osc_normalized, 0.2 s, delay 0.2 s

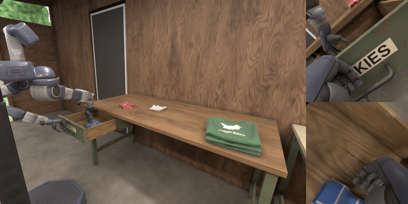R 490 191 696, -1 -42 -91, 2 91 -42, 42, tips 15 18 124, 21 75 126, 4 75 125, -13 76 122, -28 78 110. L 235 149 704, 35 0 -94, -94 -1 -35, 21, tips 15 -29 124, 21 -65 126, 4 -65 125, -13 -65 121, -27 -68 109. Base. Camera -144 -1081 1243, 76 60 -26, 63 -78 2

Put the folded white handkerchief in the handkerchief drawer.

[-0.006, -0.049, 0.086, 0.050, 0.005, 0.001, 0.12, 0.000, 0.000, 0.000, 0.000, 0.000, 0.000, 0.000, 0.000, 0.000, 0.000, 0.000, 0.000, 0.000, 0.000, 0.000, 0.000, 0.000, 0.000, 0.000, 0.000, 0.000, 0.57, 0.000, 0.000, 0.000, 0.000, 0.000, 0.000, 0.000, 0.000, 0.000, 0.000, 0.000, 0.000, 0.000, 0.000, 0.000, 0.000, 0.000, 0.000]
